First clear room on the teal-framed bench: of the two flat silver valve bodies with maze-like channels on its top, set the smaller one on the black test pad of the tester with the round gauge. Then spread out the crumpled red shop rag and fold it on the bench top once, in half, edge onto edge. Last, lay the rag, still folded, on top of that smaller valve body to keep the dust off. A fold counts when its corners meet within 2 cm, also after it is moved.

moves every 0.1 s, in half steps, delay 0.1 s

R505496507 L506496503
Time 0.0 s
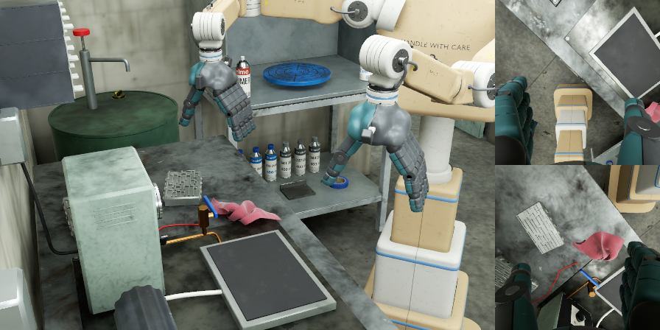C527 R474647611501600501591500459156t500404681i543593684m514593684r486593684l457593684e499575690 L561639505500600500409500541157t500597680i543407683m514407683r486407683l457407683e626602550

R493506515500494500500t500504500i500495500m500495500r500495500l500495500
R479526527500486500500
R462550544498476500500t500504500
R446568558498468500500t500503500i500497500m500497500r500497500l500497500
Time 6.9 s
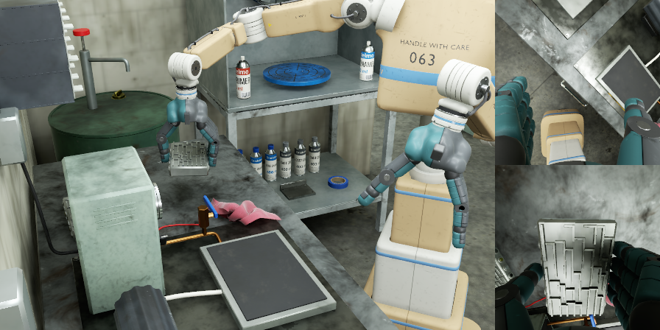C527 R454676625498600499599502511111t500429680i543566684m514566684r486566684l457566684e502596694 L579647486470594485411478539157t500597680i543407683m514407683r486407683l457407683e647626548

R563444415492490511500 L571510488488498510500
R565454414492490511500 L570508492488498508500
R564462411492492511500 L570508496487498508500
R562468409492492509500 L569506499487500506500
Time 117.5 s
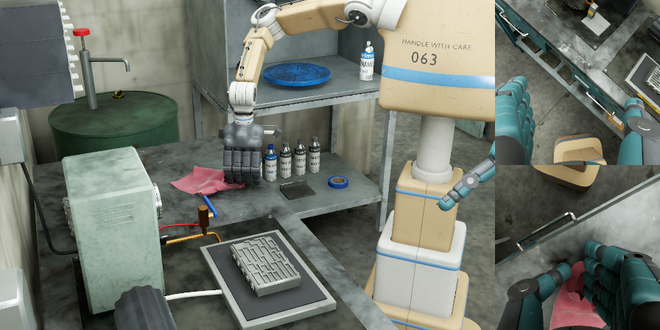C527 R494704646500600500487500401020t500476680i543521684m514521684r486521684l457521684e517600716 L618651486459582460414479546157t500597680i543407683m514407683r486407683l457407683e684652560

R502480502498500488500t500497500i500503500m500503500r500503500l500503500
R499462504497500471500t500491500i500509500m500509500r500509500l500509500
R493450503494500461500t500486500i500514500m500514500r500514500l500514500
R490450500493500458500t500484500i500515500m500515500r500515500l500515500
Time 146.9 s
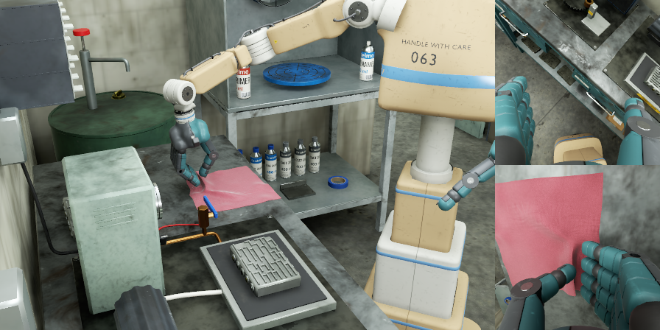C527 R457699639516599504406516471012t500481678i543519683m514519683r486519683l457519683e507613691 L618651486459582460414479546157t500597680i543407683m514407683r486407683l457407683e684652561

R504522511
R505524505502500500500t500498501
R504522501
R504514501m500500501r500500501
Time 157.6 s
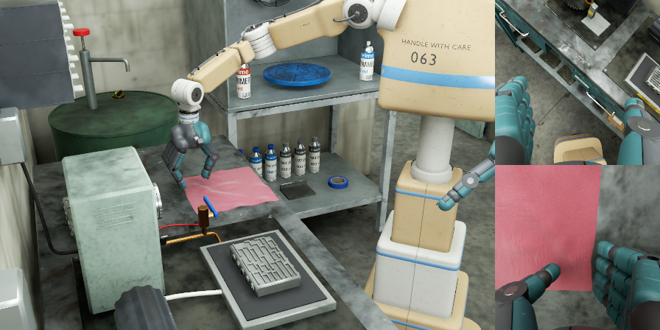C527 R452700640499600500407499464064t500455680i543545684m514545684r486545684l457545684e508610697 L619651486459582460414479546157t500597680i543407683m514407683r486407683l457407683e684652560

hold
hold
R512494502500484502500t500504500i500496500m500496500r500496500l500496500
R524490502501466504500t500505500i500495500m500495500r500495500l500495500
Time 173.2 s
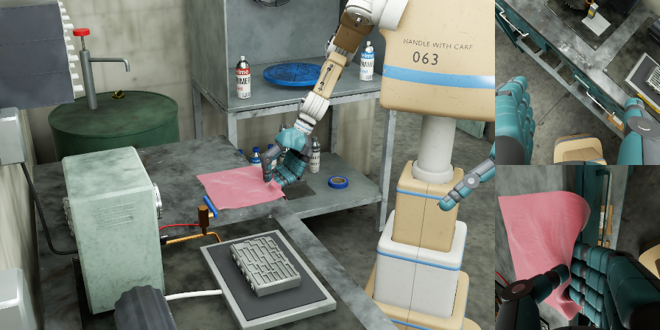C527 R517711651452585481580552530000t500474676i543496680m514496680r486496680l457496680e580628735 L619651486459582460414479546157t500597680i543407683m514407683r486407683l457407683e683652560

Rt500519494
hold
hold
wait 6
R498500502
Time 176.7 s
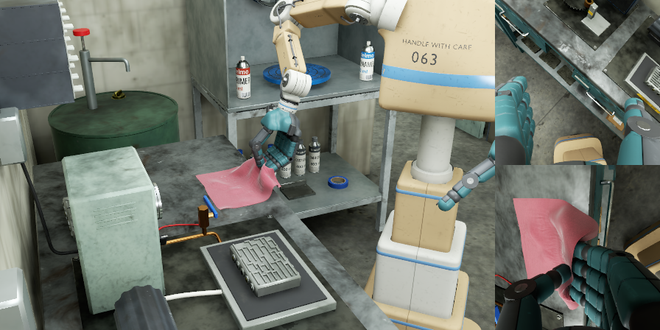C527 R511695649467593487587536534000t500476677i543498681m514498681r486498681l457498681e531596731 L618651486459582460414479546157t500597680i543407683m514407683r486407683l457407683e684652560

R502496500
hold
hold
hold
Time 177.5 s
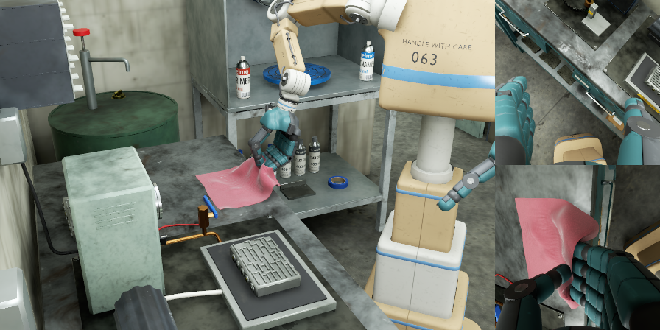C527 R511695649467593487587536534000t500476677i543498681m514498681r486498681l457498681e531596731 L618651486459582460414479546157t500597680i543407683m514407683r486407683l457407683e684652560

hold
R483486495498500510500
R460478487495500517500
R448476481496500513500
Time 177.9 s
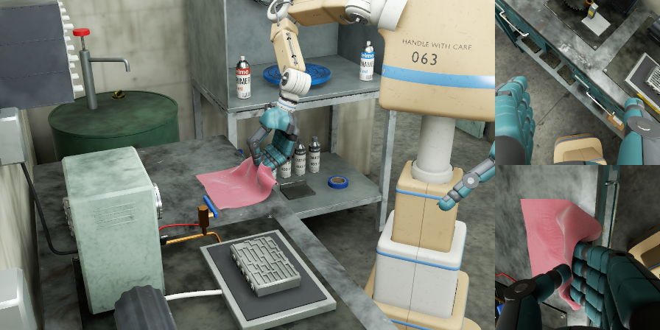C527 R508694648463592486585540533000t500477677i543498681m514498681r486498681l457498681e531596731 L619651486459582460414479546157t500597680i543407683m514407683r486407683l457407683e684652560

R443480478497500506500
R439488476500500500500
R439496478503500494500
R441504480507500485500
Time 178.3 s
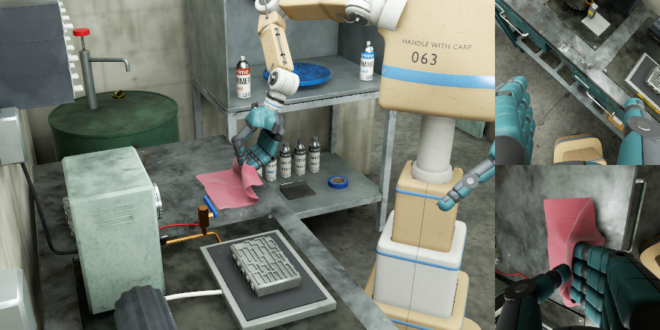C527 R495692643460590485584543533000t500477677i543498681m514498681r486498681l457498681e520588724 L618651486459582460414479546157t500597680i543407683m514407683r486407683l457407683e683652560

R442510480508500477500
R450512482508502477500
R462510483505500481500
R483504493
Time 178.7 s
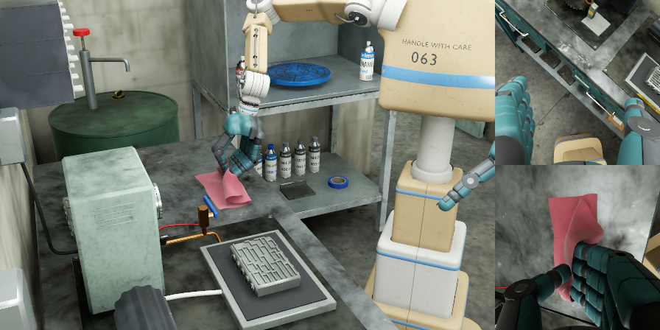C527 R483695639474596491590527534000t500477677i543498681m514498681r486498681l457498681e513587715 L618651486459582460414479546157t500597680i543407683m514407683r486407683l457407683e684652560

R498498500500500498500
hold
hold
hold
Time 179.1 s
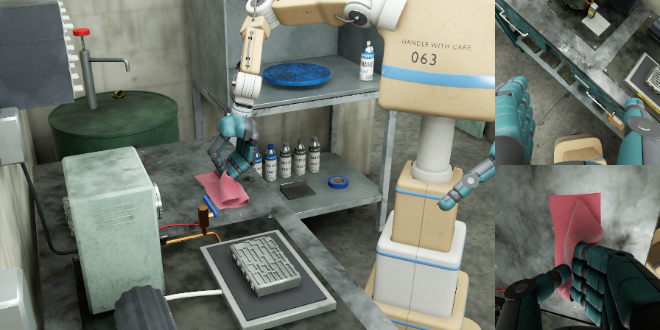C527 R482696638477597492591524535000t500477677i543498681m514498681r486498681l457498681e513590714 L619651486459582460414479546157t500597680i543407683m514407683r486407683l457407683e684652560

hold
hold
hold
hold
R498508502500500502500
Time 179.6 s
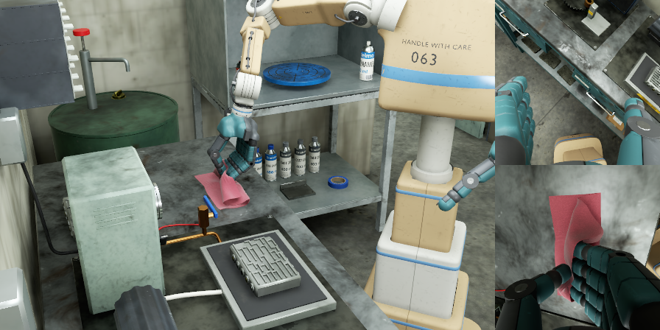C527 R482696638477597492591524535000t500477677i543498681m514498681r486498681l457498681e513590714 L618651486459582460414479546157t500597680i543407683m514407683r486407683l457407683e684652560

R490522498499500504500
R488530498497500506500
R492526497497500506500
R496524499497500508500
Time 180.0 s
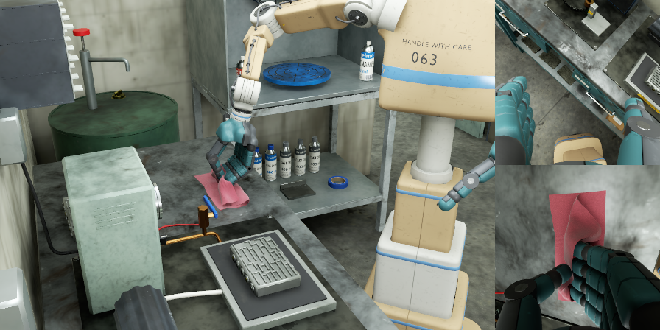C527 R480700638475596491590527535000t500477677i543498681m514498681r486498681l457498681e516600716 L618651486459582460414479546157t500597680i543407683m514407683r486407683l457407683e684652560

R496520497t500518493
R496512499499500504500t500515495i500500499m500500499r500500499l500500499
R496500499t500508500i500511502m500511502r500511502l500511502
R496496499t500501503i500521503m500521503r500521503l500521503
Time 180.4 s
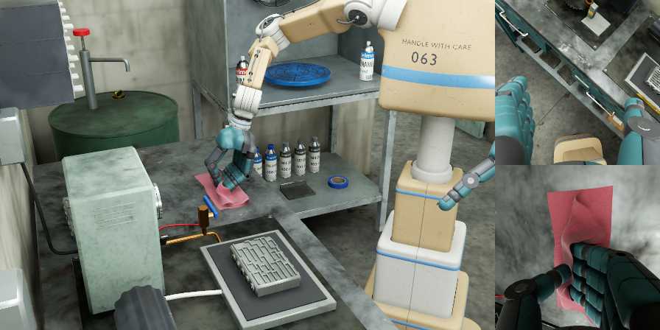C527 R478705637472595489589530534000t500478677i543500681m514500681r486500681l457500681e521609716 L619651486459582460414479546157t500597680i543407683m514407683r486407683l457407683e684652560

R496496499t500500503i500517502l500517502
R496496499t500493503i500515501m500517501r500517501l500515501
R496494499t500497502i500505500m500506500r500506500l500506500
R496494499t500493501i500508500m500508500r500508500l500508500
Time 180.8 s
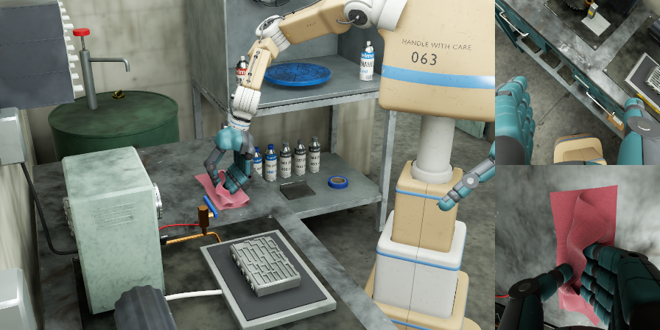C527 R477705637472595489589530534014t500478680i543518683m514518683r486518683l457518683e521610716 L618651486459582460414479546157t500597680i543407683m514407683r486407683l457407683e684652560

R496496499t500497500i500503500m500503500r500503500l500503500
R496496497t500492500i500507500m500507500r500507500l500507500
R496496497t500497500i500503500m500502500r500503500l500503500
R496496499t500492500i500508500m500507500r500508500l500508500
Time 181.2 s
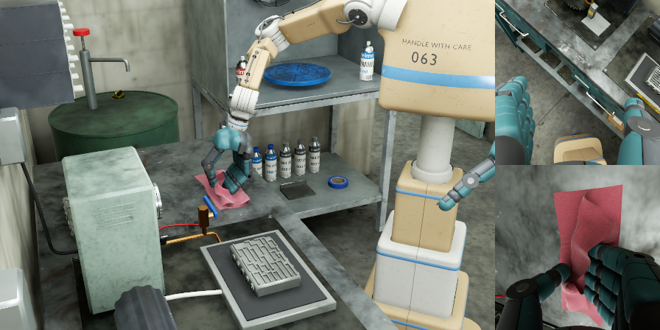C527 R476705636472595489589530534025t500473680i543524683m514524683r486524683l457524683e520610715 L619651486459582460414479546157t500597680i543407683m514407683r486407683l457407683e684652560

R496498499t500497500i500505500m500502500r500505500l500505500
R494498499t500492500i500510500m500507500r500511500l500511500
R496498499i500510500r500510500l500510500
Ri500510501r500510501l500510501
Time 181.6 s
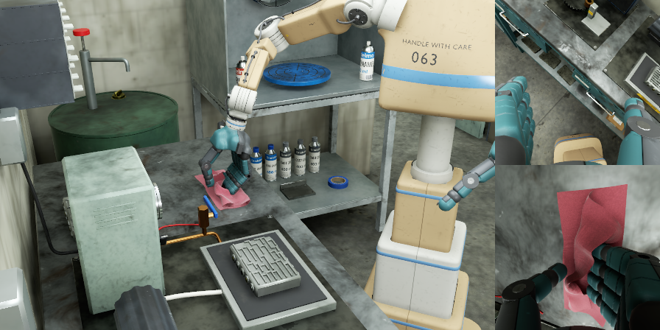C527 R474705636472595489589530535036t500468680i543530683m514530683r486530683l457530683e519610714 L619651486459582460414479546157t500597680i543407683m514407683r486407683l457407683e684652560

Ri500508501r500508501l500508501
Rm500500501
hold
R503500505499502504500t500499500i500506501r500506501l500506501
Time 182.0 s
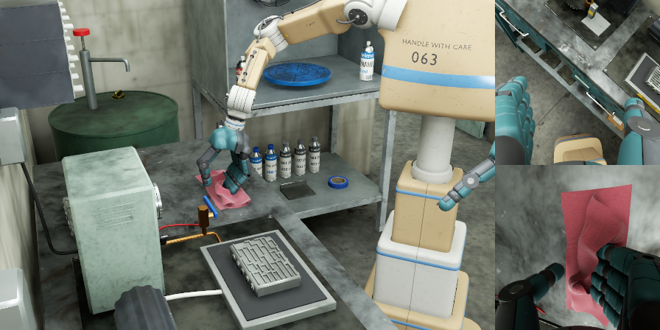C527 R473704635472595489589530535046t500463681i543535683m514535683r486535683l457535683e519609714 L619651486459582460414479546157t500597680i543407683m514407683r486407683l457407683e684652561

R505496505494502513500
R507490505490502525500i500505501m500499500
R498486502489500529500r500504501l500504501
R487486496489500527500i500502501
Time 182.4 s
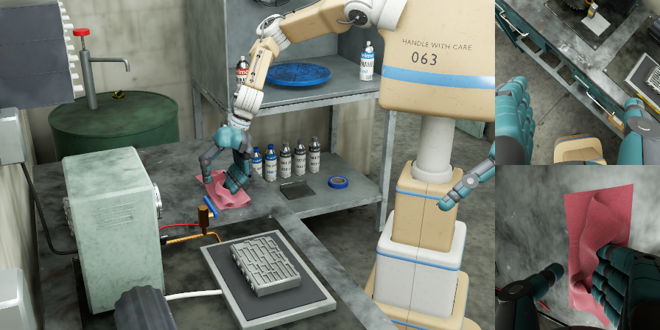C527 R473702635459590485584544532050t500463681i543538684m514538684r486538684l457538684e522610718 L618651486459582460414479546157t500597680i543407683m514407683r486407683l457407683e684652560

R479486492490500521500i500499500r500499500l500499500
R479484490494500513500i500497500r500497500l500497500
R477482490i500496500r500496500l500496500
R477482490500500500500
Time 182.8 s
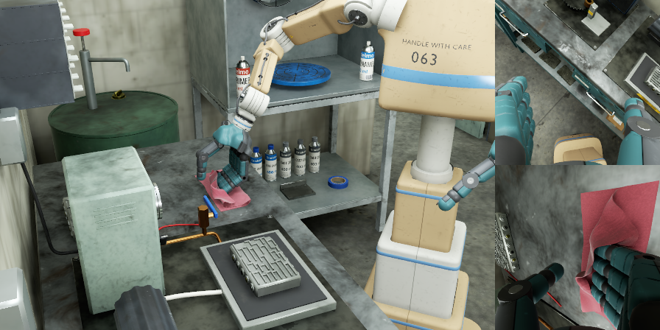C527 R468700633450585481579553530048t500463681i543537684m514536684r486537684l457537684e523611718 L618651486459582460414479546157t500597680i543407683m514407683r486407683l457407683e684652560

R477480492503500496500
R477480492503500492500
R475480490504500490500
R475482492504500490500
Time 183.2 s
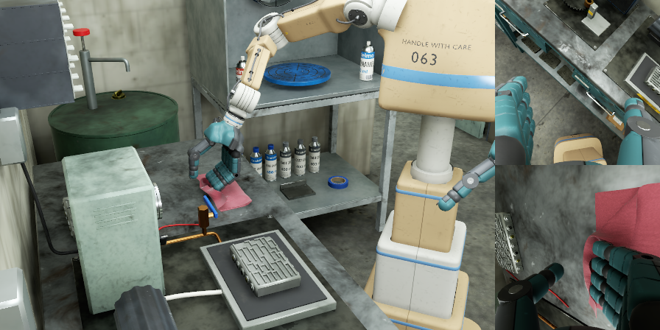C527 R463697631454587482581550530047t500463681i543535684m514535684r486535684l457535684e519607715 L618651486459582460414479546157t500597680i543407683m514407683r486407683l457407683e684652560

R475486492504500488500
R475488492504500488500
R473488489504500490500
R477490490504500490500
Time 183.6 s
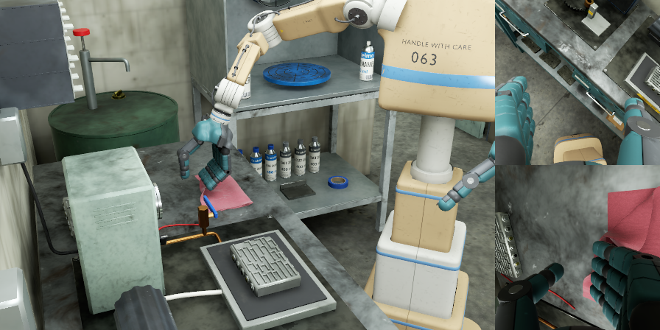C527 R457696629461591485585541532047t500463681i543535684m514535684r486535684l457535684e514604710 L618651486459582460414479546157t500597680i543407683m514407683r486407683l457407683e684652560

R487492496
hold
hold
hold
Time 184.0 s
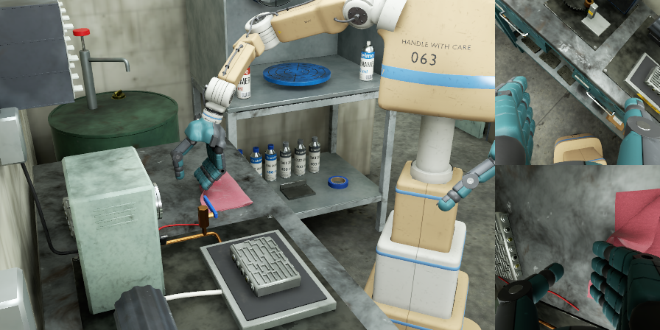C527 R454695628465593486587538532047t500463681i543535684m514535684r486535684l457535684e512605707 L618651486459582460414479546157t500597680i543407683m514407683r486407683l457407683e684652560

R513490504500514500500
R525488508502530500500
R533484512502542500500
R538484513500548500500
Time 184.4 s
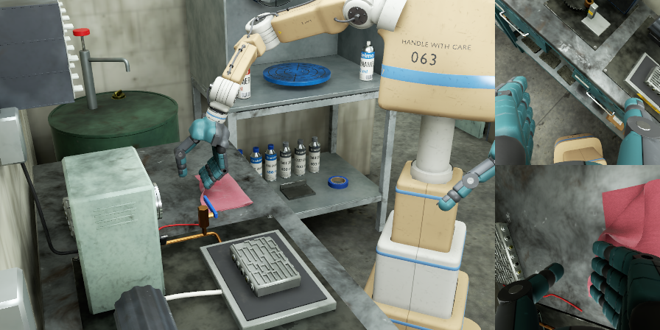C527 R457694629463593492590538520047t500463681i543535684m514535684r486535684l457535684e512605707 L618651486459582460414479546157t500597680i543407683m514407683r486407683l457407683e684652560

R542488515502552502500
R542494517503552505500
R542500515503552507500
R544504516503550507500
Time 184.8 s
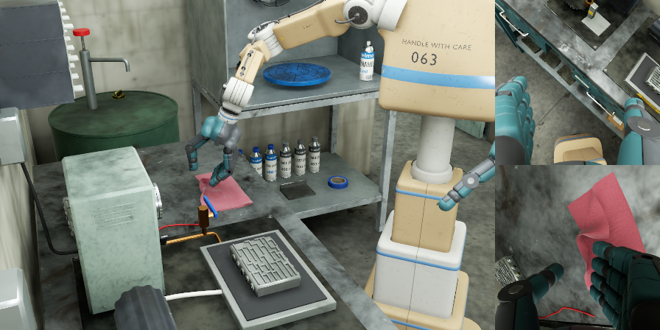C527 R465692632461592507590540485047t500463681i543535684m514535684r486535684l457535684e514612705 L619651486459582460414479546157t500597680i543407683m514407683r486407683l457407683e684652560

R544508516503548509500
R542510515505546509500
R533514512505536507500
R523518508503524507500
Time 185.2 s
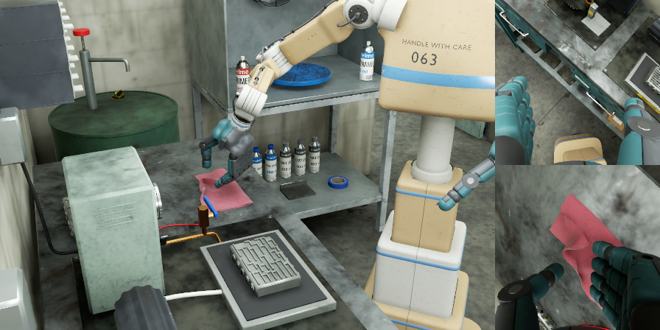C527 R474695636460589524576546455047t500463681i543535684m514535684r486535684l457535684e522631699 L619651486459582460414479546157t500597680i543407683m514407683r486407683l457407683e684652561

R511524508503512507500
R505526505505504505500
R502518502
hold
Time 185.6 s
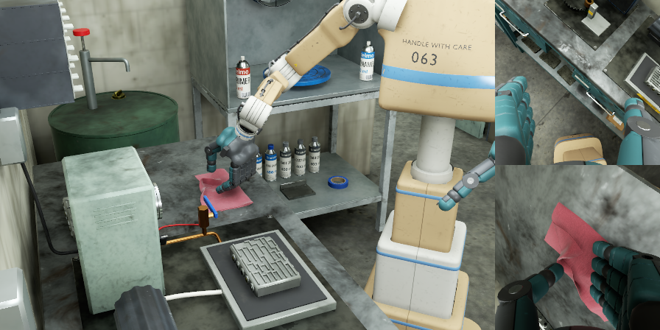C527 R475700637459587529572550452047t500463681i543535684m514535684r486535684l457535684e527637696 L618651486459582460414479546157t500597680i543407683m514407683r486407683l457407683e684652561

hold
hold
R491496505500500502500
R479496507499500504500
R472496509501500504500
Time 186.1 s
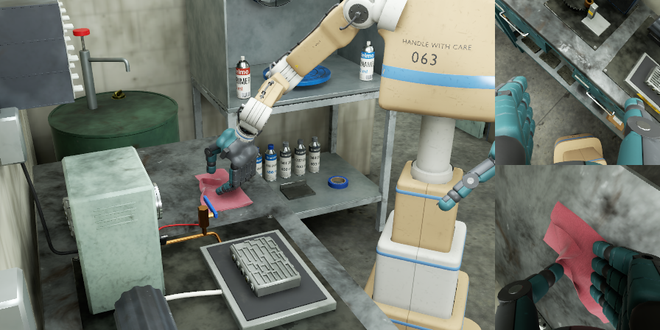C527 R474700637458586529572551452047t500463681i543535684m514535684r486535684l457535684e528638696 L619651486459582460414479546157t500597680i543407683m514407683r486407683l457407683e684652561

R472496509501500504500
R474494512501500504500
R477494514
R477494516
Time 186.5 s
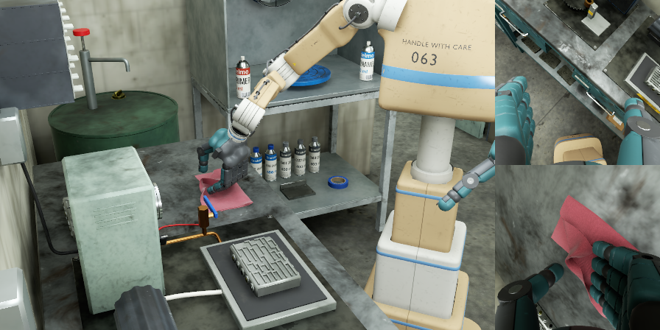C527 R468701638456585530570553452047t500463681i543535684m514535684r486535684l457535684e525636696 L618651486459582460414479546157t500597680i543407683m514407683r486407683l457407683e684652561

R477494518500500502500
R479494519
R479492519
R479488517
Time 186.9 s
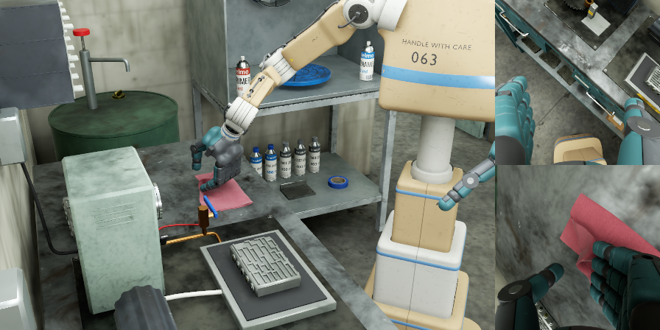C527 R462700643456584530570554452047t500463681i543535684m514535684r486535684l457535684e522631698 L618651486459582460414479546157t500597680i543407683m514407683r486407683l457407683e684652561

R477484516
R479482519
R479482519498500498500
R481482519
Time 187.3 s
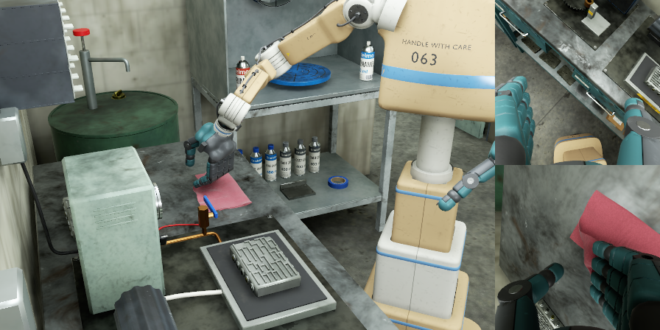C527 R457698645456584530570554452047t500463681i543535684m514535684r486535684l457535684e519626700 L618651486459582460414479546157t500597680i543407683m514407683r486407683l457407683e684652561

R481482515496500497500
R479482517
R477482516498500498500
R476484520497500495500
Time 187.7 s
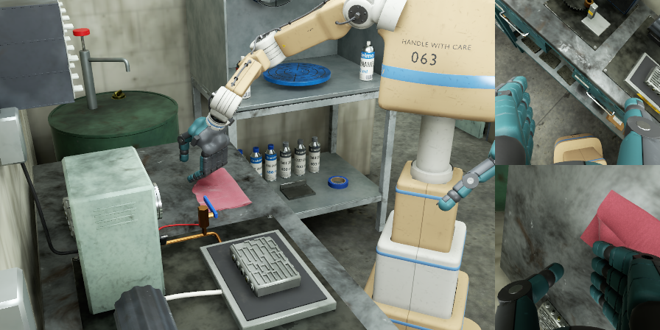C527 R452695649457586528571551451047t500463681i543535684m514535684r486535684l457535684e515618702 L618651486459582460414479546157t500597680i543407683m514407683r486407683l457407683e684652561

R474484522497500495500
R469484525497500495500
R467486525495498495500
R469488525495498495500
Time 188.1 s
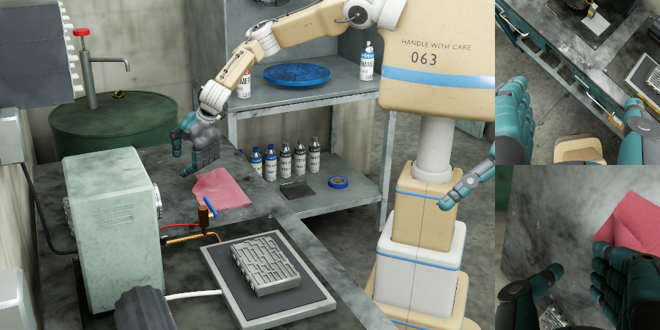C527 R446693653461588527573548450047t500463681i543535684m514535684r486535684l457535684e512609704 L618651486459582460414479546157t500597680i543407683m514407683r486407683l457407683e684652561

R474488522497500495500
R486490514
hold
hold
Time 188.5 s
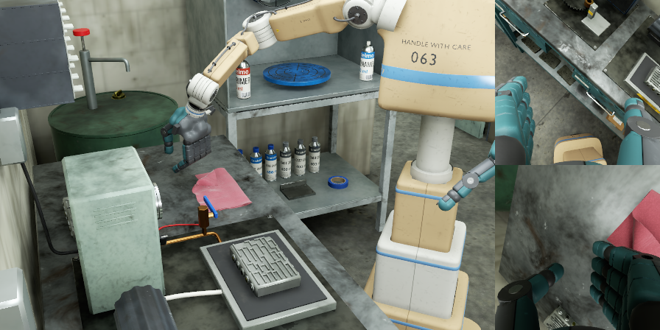C527 R440692657464590524574544450047t500463681i543535684m514535684r486535684l457535684e509603704 L618651486459582460414479546157t500597680i543407683m514407683r486407683l457407683e684652560

hold
hold
hold
R504496501
hold
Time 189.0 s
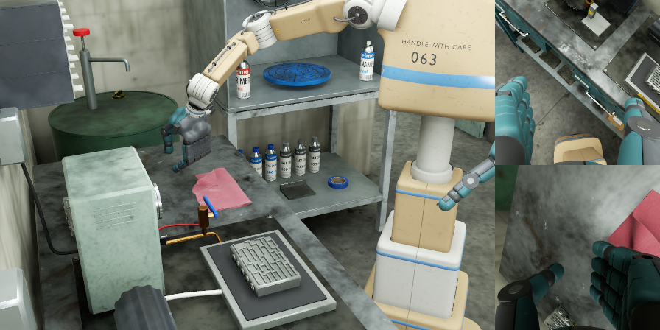C527 R440692657463590524574544450047t500463681i543535684m514535684r486535684l457535684e510603704 L618651486459582460414479546157t500597680i543407683m514407683r486407683l457407683e684652560

hold
hold
R510496502492514499500t500506500i500494500m500494500r500494500l500494500
R514496500485530495500t500512500i500488500m500488500r500488500l500488500
R518498501477546494500t500512500i500487500m500487500r500487500l500487500
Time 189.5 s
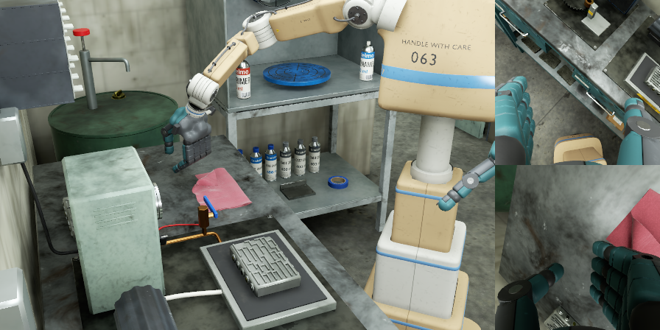C527 R441692657466591524571541443042t500464681i543532684m514532684r486532684l457532684e509602704 L618651486459582460414479546157t500597680i543407683m514407683r486407683l457407683e684652560

R522498500471556491500t500503499i500498499m500498499r500498499l500498499
R526498502469560491500t500513496i500495498m500495498r500495498l500495498
R526498500467560490500t500504500i500496500m500496500r500496500l500496500
R526500500467560490500t500507498i500496499m500496499r500496499l500496499
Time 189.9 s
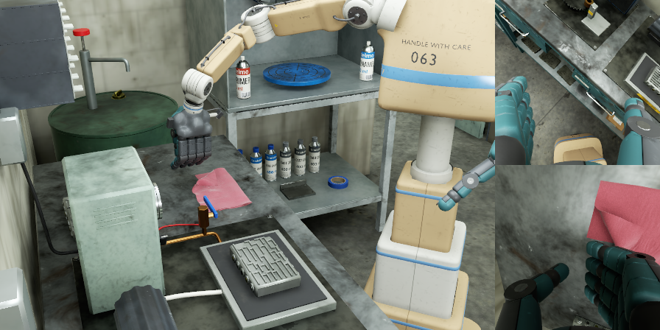C527 R445693656478596517547525415026t500472680i543525683m514525683r486525683l457525683e508597705 L618651486459582460414479546157t500597680i543407683m514407683r486407683l457407683e684652560

R526498500469560493500t500515494i500493498m500493498r500493498l500493498
R527498498471562493500t500499500i500500501m500500501r500500501l500500501
R529500497473562491500t500506499i500497500m500497500r500497500l500497500
R530500493483564493500t500494504i500502502m500502502r500502502l500502502
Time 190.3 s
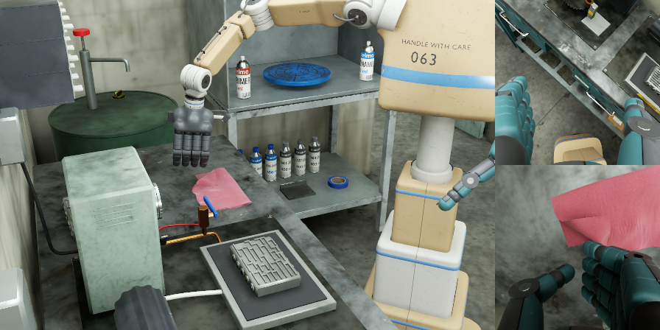C527 R451694656488599502504502400010t500483677i543518682m514518682r486518682l457518682e508588708 L618651486459582460414479546157t500597680i543407683m514407683r486407683l457407683e684652560

R530500491493566493500t500501501i500499500m500499500r500499500l500499500
R530500489497568491500t500495503i500502501m500502501r500502501l500502501
R530500489499568492500t500496501i500501500m500501500r500501500l500501500
R530500489499568494500
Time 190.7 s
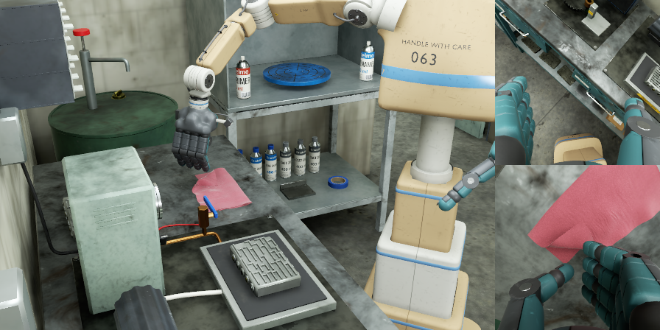C527 R456695653493600498456496410013t500480679i543519683m514519683r486519683l457519683e509587709 L618651486459582460414479546157t500597680i543407683m514407683r486407683l457407683e684652560

R530500489497570493500
R528500489497568493500
R526502488499568494500
R527502486499568496500
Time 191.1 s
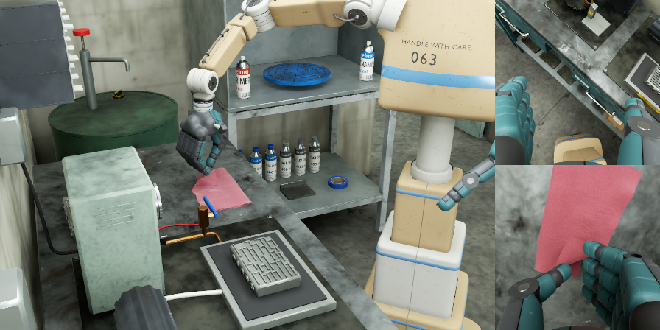C527 R462696651498600500417498444018t500477680i543520683m514520683r486520683l457520683e509590708 L618651486459582460414479546157t500597680i543407683m514407683r486407683l457407683e684652560

R529502487498570500500
R529504487498570502500
R528506489499568504500
R522506491499560504500
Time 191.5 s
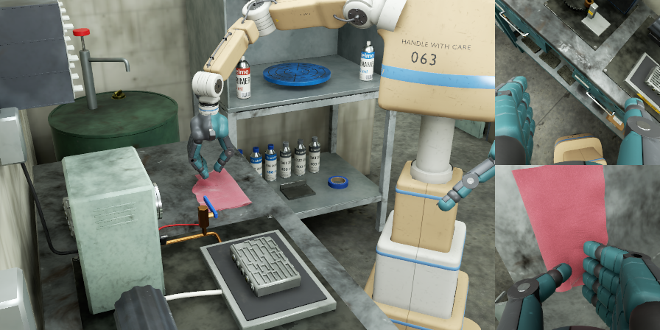C527 R467697647499600500400499492018t500476680i543520683m514520683r486520683l457520683e510593709 L618651486459582460414479546157t500597680i543407683m514407683r486407683l457407683e684652560

R515504494500552502500
R513510496500540502500
R513516496499528504500
R511524498501520504500
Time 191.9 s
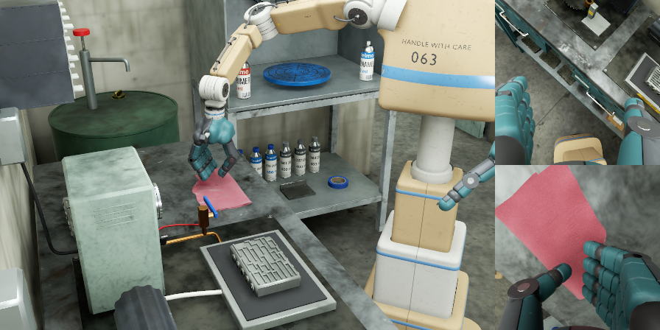C527 R471700646497600502405496531018t500476680i543520683m514520683r486520683l457520683e511598709 L618651486459582460414479546157t500597680i543407683m514407683r486407683l457407683e684652560

R506526499501516504500
R504516501501510504500
hold
hold
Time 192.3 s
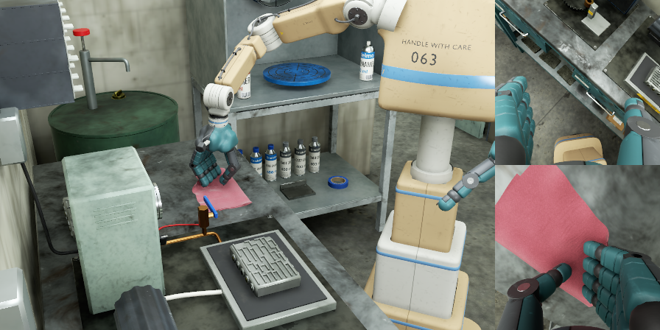C527 R471705645494600503410493543018t500476680i543520683m514520683r486520683l457520683e514607709 L618651486459582460414479546157t500597680i543407683m514407683r486407683l457407683e684652560

hold
hold
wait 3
R500496500
hold
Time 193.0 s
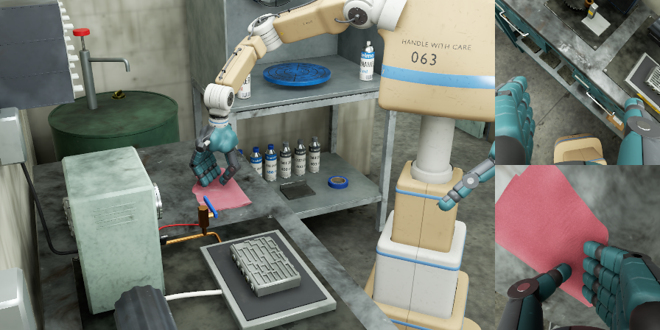C527 R471705645493600503410493542018t500476680i543520683m514520683r486520683l457520683e514607709 L618651486459582460414479546157t500597680i543407683m514407683r486407683l457407683e684652560

hold
R504496503
R504498503
R504504503
R504508503
